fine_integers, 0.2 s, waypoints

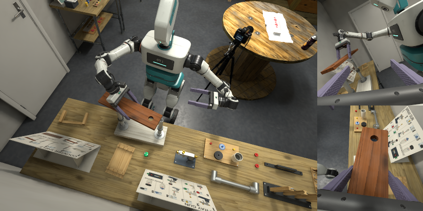R 570 -5 347, 7 58 -81, 100 -10 2, 100. L 317 286 334, 13 -99 -7, -94 -10 -32, 128. Base. Camera 942 266 1194, -48 -15 -87, -37 93 5
56990,-462,34703,-19669,-17961,-6475,9968,31726,28590,33424,11971,-14551,14870,12800,0,0,0

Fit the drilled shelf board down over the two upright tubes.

55582,4307,32486,-17315,-19786,-5484,8966,31699,28607,33431,11963,-14549,14876,12800,0,1,0
